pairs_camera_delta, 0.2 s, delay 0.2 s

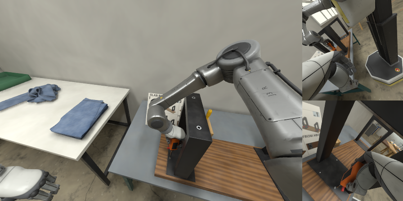R 125 226 552, -3 79 61, 100 3 0, 36, tips 14 24 134, 26 75 136, 7 77 136, -12 68 131. L -367 327 346, 0 79 61, -100 6 -8, 22, tips 15 -32 134, 26 -70 135, 7 -69 135, -11 -44 71. Base. Head -2 37. Camera 1421, 0 -79 -61

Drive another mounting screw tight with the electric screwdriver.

R: position x=+2 y=+0 z=+0 rotation rx=+0.1 ry=+0.2 rz=-0.1 grip=-15 thumb thumb_x=+4 thumb_y=+41 thumb_z=-16 index index_x=-3 index_y=-24 index_z=-8 middle middle_x=-1 middle_y=-15 middle_z=-5 ring ring_x=+1 ring_y=-1 ring_z=+0 | L: position x=+0 y=+0 z=+0 rotation rx=+0.0 ry=-0.1 rz=+0.1 grip=+1 thumb thumb_x=+0 thumb_y=+0 thumb_z=+0 index index_x=+0 index_y=+0 index_z=+0 ring ring_x=+0 ring_y=+0 ring_z=-1 | base forward=+0 left=+0 turn_left=+0.0
